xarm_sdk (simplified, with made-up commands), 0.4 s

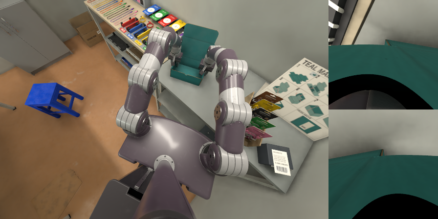R 630 -27 28, 17 0 -98, 2 -100 0, 32. L 624 200 29, 18 0 -98, 0 -100 0, 32. Base. Camera -4 23 710, 33 14 -93, 39 -92 0
right.set_servo_cartesian([629.7, -26.8, 27.8, -180.0, -10.0, 1.0])
right.set_gripper_position(292)
left.set_servo_cartesian([624.4, 199.6, 29.4, 180.0, -10.3, 0.2])
left.set_gripper_position(293)
base.move(0.0, 0.0, 0.0)

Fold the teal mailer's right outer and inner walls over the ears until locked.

right.set_servo_cartesian([629.7, -30.0, 27.9, -179.8, -10.4, 1.0])
right.set_gripper_position(93)
left.set_servo_cartesian([626.9, 197.3, 29.1, 179.9, -10.2, 0.7])
left.set_gripper_position(94)
